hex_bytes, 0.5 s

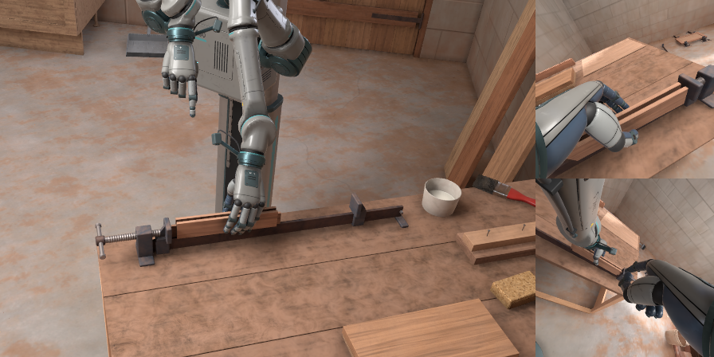R -128 803 1346, 0 100 0, 9 0 -100, 0, tips 32 78 95, 29 110 116, 5 29 74, -8 26 68, -19 28 65. L -13 993 1143, -33 94 -8, -22 1 98, 40, tips 15 -20 122, 21 -75 123, 4 -75 123, -12 -76 120, -28 -77 107. Camera 1062, 5 60 80, 100 -8 0

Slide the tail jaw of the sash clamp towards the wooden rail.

800800800800800800FFF80080080080080080080080080080080080080280A7F38098056537FF7F27FE90C800800800800800800800800800800800800800800800
